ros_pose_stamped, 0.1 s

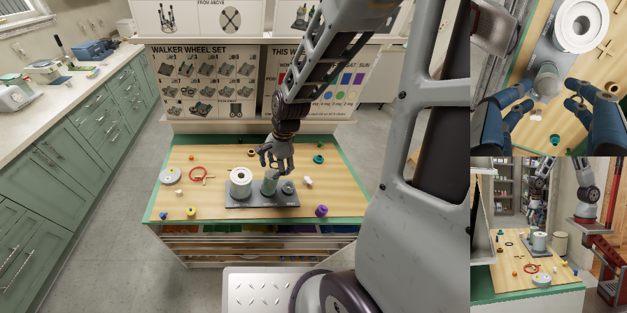R 597 53 178, -1 0 -100, 86 50 -1, 48, tips 19 -32 147, 18 32 147, -18 32 146, -18 -32 147. Base. Head 0 47. Camera 207 190 657, 68 0 -73, 0 -100 0
pose: {position: {x: 0.5972, y: 0.0532, z: 0.1775}, orientation: {x: -0.499, y: -0.867, z: 0.001, w: 0.004}}
gripper: {position: 0.0477}
thumb: {thumb_x: 0.0186, thumb_y: -0.0316, thumb_z: 0.1465}
index: {index_x: 0.0184, index_y: 0.0321, index_z: 0.1466}
middle: {middle_x: -0.0184, middle_y: 0.0322, middle_z: 0.1464}
ring: {ring_x: -0.0184, ring_y: -0.0323, ring_z: 0.1466}
base: {forward: 0.0000, left: 0.0000, turn_left: 0.000}
head: {pan: 0.002, tilt: 0.822}

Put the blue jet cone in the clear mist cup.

pose: {position: {x: 0.6234, y: 0.0469, z: 0.2015}, orientation: {x: -0.506, y: -0.862, z: 0.008, w: -0.010}}
gripper: {position: 0.0399}
thumb: {thumb_x: 0.0186, thumb_y: -0.0306, thumb_z: 0.1465}
index: {index_x: 0.0184, index_y: 0.0301, index_z: 0.1466}
middle: {middle_x: -0.0184, middle_y: 0.0312, middle_z: 0.1464}
ring: {ring_x: -0.0184, ring_y: -0.0303, ring_z: 0.1466}
